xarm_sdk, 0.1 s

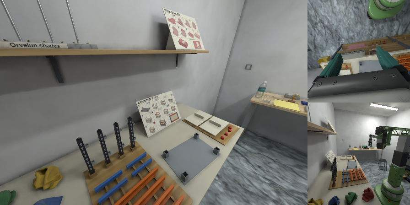R 286 -466 386, 0 0 -100, 0 100 0, 94. Base. Head -41 26. Camera 511 134 622, 68 -59 -44, -66 -75 0
arm.set_servo_cartesian([285.5, -465.7, 385.9, -180.0, 0.0, 179.9])
arm.set_gripper_position(850)
base.move(0.0, 0.0, 0.0)
head.move(-41.0, 25.8)

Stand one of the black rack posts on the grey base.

arm.set_servo_cartesian([324.7, -448.2, 382.6, -180.0, 0.0, 180.0])
arm.set_gripper_position(488)
base.move(-0.1, -0.1, 0.0)
